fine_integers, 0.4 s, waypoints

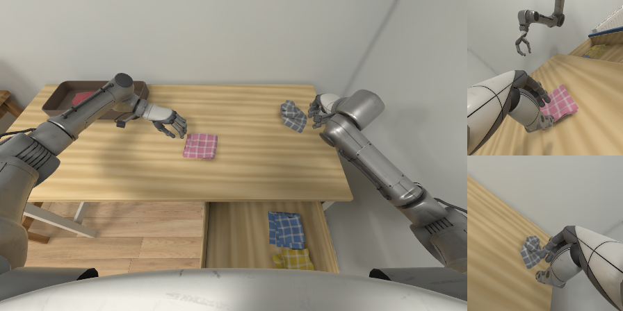R 626 -287 1003, 18 0 -98, 98 0 18, 28, tips 15 29 134, 25 73 135, 7 73 136, -11 73 132. L 643 230 899, -3 -31 -95, 9 95 -31, 26, tips 15 -29 134, 25 -72 135, 7 -71 135, -11 -72 132. Base. Head 0 56. Camera 127 0 1518, 56 0 -83, 0 -100 0
62624,-28662,100294,21242,21292,1901,2752,1497,2882,13423,2502,7251,13532,664,7258,13569,-1123,7276,13172,64256,22994,89896,-1399,-30841,4846,2593,1505,-2924,13419,2478,-7152,13514,694,-7123,13482,-1119,-7204,13156,0,0,0,13,9759

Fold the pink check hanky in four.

62623,-28689,100287,21249,21297,1912,2752,1483,2894,13421,2503,7299,13509,667,7264,13566,-1121,7293,13177,63565,10961,88358,-1076,-31357,1188,3663,1405,-2474,13419,2478,-7752,13514,694,-7723,13483,-1119,-7804,13156,3,-8,-3,13,9759
